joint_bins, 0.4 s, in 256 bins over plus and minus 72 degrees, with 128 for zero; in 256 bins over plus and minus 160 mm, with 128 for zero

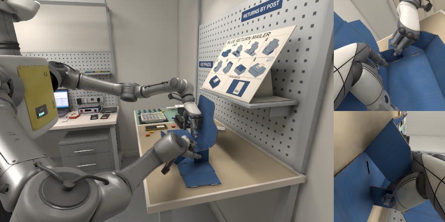R joints 44 52 -67 103 22 -17 -19, 713 -125 42, 81 9 -58, -5 100 7, 0, tips 17 43 133, 18 55 136, 7 49 67, -11 47 60. L joints 65 26 -45 72 86 -73 -29, 724 8 92, -9 -3 -100, -20 98 -1, 74, tips 9 12 132, 17 -110 135, 7 -47 79, -11 -43 71. Torso joints 728. Base. Camera 453 -729 425, 20 94 -28, 98 -21 -2

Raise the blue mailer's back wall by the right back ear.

128 128 128 128 128 128 128 0 128 128 128 128 128 128 128 128 128 128 128 128 110 149 130 167 114 143 134 183 128 127 129 127 129 129 128 128 128 128 128 128 128 128 128 128
